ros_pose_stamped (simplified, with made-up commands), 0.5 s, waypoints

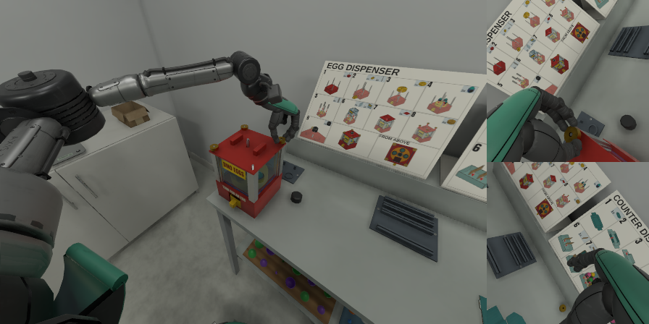R 458 -439 1087, -1 1 -100, 96 26 -1, 96, tips 15 -12 123, 24 106 124, 6 106 126, -10 41 66, -22 39 60. L 565 128 1027, 1 1 -100, -72 69 0, 17, tips 17 -30 124, 24 -61 125, 5 -63 125, -10 -40 58, -21 -40 53. Base. Head 25 34. Camera 133 38 1308, 68 35 -65, 42 -91 -5
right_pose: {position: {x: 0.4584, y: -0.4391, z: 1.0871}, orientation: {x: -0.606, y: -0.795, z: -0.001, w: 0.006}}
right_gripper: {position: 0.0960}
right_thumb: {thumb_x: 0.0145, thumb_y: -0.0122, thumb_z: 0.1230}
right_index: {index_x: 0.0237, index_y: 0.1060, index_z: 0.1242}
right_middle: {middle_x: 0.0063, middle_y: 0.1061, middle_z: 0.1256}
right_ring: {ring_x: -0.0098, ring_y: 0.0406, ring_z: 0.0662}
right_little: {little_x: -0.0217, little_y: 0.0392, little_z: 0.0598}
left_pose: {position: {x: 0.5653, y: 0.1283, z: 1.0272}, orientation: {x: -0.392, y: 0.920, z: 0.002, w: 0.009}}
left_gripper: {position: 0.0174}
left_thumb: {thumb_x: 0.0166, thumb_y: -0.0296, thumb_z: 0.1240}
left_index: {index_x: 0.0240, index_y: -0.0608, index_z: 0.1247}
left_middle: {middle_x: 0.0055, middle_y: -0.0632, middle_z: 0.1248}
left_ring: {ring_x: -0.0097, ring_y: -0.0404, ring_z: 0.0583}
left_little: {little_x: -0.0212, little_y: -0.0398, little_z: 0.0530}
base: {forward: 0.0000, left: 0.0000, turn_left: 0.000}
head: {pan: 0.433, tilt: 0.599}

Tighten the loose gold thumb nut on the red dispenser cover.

right_pose: {position: {x: 0.4588, y: -0.4400, z: 1.0865}, orientation: {x: -0.606, y: -0.795, z: -0.001, w: 0.007}}
right_gripper: {position: 0.0956}
right_thumb: {thumb_x: 0.0146, thumb_y: -0.0123, thumb_z: 0.1232}
right_index: {index_x: 0.0240, index_y: 0.1064, index_z: 0.1238}
right_middle: {middle_x: 0.0062, middle_y: 0.1063, middle_z: 0.1256}
right_ring: {ring_x: -0.0099, ring_y: 0.0407, ring_z: 0.0655}
right_little: {little_x: -0.0215, little_y: 0.0392, little_z: 0.0599}
left_pose: {position: {x: 0.5655, y: 0.1253, z: 1.0266}, orientation: {x: 0.106, y: 0.994, z: 0.003, w: 0.008}}
left_gripper: {position: 0.0025}
left_thumb: {thumb_x: 0.0154, thumb_y: -0.0428, thumb_z: 0.1201}
left_index: {index_x: 0.0232, index_y: -0.0570, index_z: 0.1234}
left_middle: {middle_x: 0.0056, middle_y: -0.0569, middle_z: 0.1226}
left_ring: {ring_x: -0.0098, ring_y: -0.0413, ring_z: 0.0566}
left_little: {little_x: -0.0212, little_y: -0.0409, little_z: 0.0518}
head: {pan: 0.431, tilt: 0.599}
